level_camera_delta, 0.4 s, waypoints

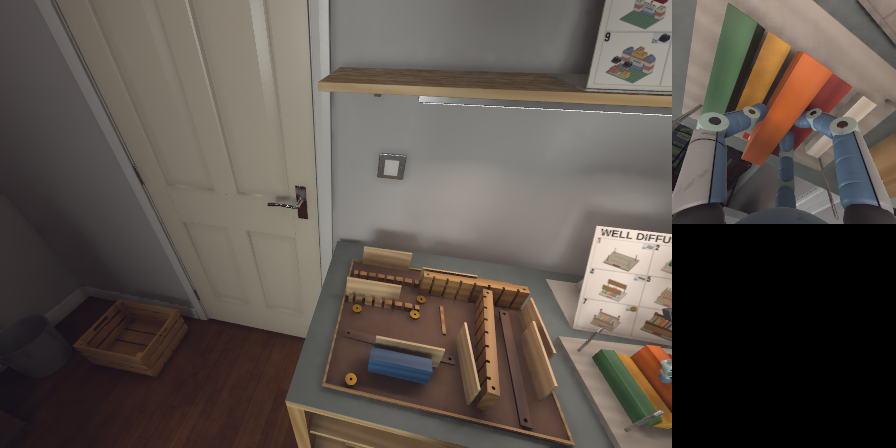R 748 619 262, -3 100 0, 99 3 -13, 28, tips 0 -29 147, 13 12 144, -14 12 144. Base. Camera 1574, 0 60 80, 100 0 0

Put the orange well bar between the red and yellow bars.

R499504500500500500499t500499500i500501500m499500500 B500500500
